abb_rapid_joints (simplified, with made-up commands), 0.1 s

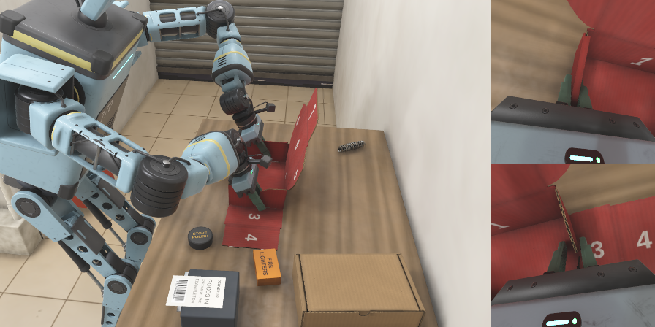R joints 100 32 -100 105 45 -73 87, 541 -127 21, 47 -3 -88, -6 -100 0, 26. L joints 121 23 -125 105 51 -56 99, 550 107 34, 51 -2 -86, -5 -100 0, 9. Torso joints 428. Base. Camera 560 -1042 799, -6 82 -58, 100 7 1
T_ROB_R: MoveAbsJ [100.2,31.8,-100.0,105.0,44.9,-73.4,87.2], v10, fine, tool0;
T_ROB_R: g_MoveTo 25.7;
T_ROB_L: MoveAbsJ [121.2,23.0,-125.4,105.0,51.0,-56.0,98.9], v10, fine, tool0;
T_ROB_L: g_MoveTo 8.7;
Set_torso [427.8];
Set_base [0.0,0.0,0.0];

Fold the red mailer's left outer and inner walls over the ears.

T_ROB_R: MoveAbsJ [100.1,32.0,-99.9,105.6,44.8,-73.7,87.5], v30, fine, tool0;
T_ROB_L: MoveAbsJ [121.1,22.9,-125.4,104.8,51.0,-55.9,98.8], v10, fine, tool0;
T_ROB_L: g_MoveTo 0.0;
Set_base [0.0,0.1,0.0];
